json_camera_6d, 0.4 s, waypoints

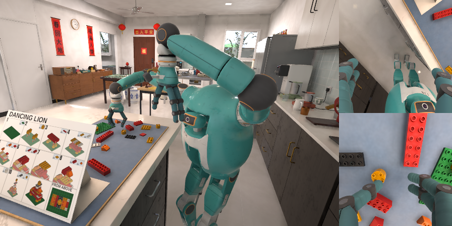R -333 74 1133, -5 94 33, -98 -10 15, 44, tips 0 -31 145, 12 30 146, -12 30 147. L -13 -7 600, -4 95 31, -57 -27 78, 126, tips 0 75 145, 12 -74 147, -12 -74 147. Base. Camera 502, 4 -95 -31
{"right": {"position": [-0.333, 0.074, 1.133], "rotation": [-0.175, 0.315, -0.933, -0.983, -0.101, 0.151], "gripper": 0.044, "thumb": [0.000, -0.031, 0.145], "index": [0.012, 0.030, 0.146], "middle": [-0.012, 0.030, 0.147]}, "left": {"position": [-0.013, -0.007, 0.600], "rotation": [-0.822, 0.145, -0.551, -0.568, -0.273, 0.776], "gripper": 0.126, "thumb": [0.000, 0.075, 0.145], "index": [0.012, -0.074, 0.147], "middle": [-0.012, -0.074, 0.147]}, "base": [0.000, 0.000, 0.000]}

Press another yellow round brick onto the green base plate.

{"right": {"position": [-0.291, 0.078, 1.130], "rotation": [-0.086, 0.321, -0.943, -0.996, -0.063, 0.069], "gripper": 0.044, "thumb": [0.000, -0.032, 0.145], "index": [0.012, 0.030, 0.146], "middle": [-0.012, 0.030, 0.147]}, "left": {"position": [-0.013, -0.007, 0.600], "rotation": [-0.823, 0.148, -0.549, -0.567, -0.275, 0.776], "gripper": 0.126, "thumb": [0.000, 0.075, 0.145], "index": [0.012, -0.074, 0.147], "middle": [-0.012, -0.074, 0.147]}, "base": [0.000, 0.000, 0.000]}
